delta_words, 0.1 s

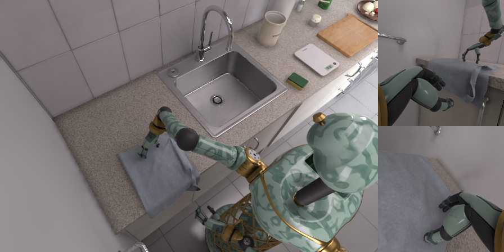R -116 937 437, -1 100 -1, -71 -2 -70, 61, tips 13 2 105, 17 76 105, 3 76 105. L 114 989 209, -30 52 80, 94 29 17, 31, tips 13 -18 105, 18 -61 105, 3 -61 105. Camera 1867, 4 85 52, 100 -5 0

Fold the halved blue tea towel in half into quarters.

R left 1 down 5 near 1 tipaway 0t500500500i500500500m500500500 L left 1 up 2 near 1 tipaway 3 ccw 1 tipright 2 close 1t500500500i500500500m500500500
